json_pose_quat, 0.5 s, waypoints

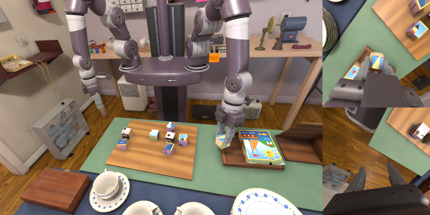R 288 -302 901, 0 0 -100, 76 64 0, 60. L 424 308 873, 14 -8 -99, -84 -53 -8, 38. Base. Camera 894 202 1357, -78 -22 -59, -20 98 -9
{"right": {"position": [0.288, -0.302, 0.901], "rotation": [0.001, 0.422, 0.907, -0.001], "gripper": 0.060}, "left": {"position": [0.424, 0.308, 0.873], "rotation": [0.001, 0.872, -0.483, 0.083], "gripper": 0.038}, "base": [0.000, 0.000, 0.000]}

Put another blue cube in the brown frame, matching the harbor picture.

{"right": {"position": [0.289, -0.303, 0.901]}, "left": {"position": [0.436, 0.379, 0.866], "rotation": [-0.035, 0.728, -0.669, 0.147], "gripper": 0.000}}
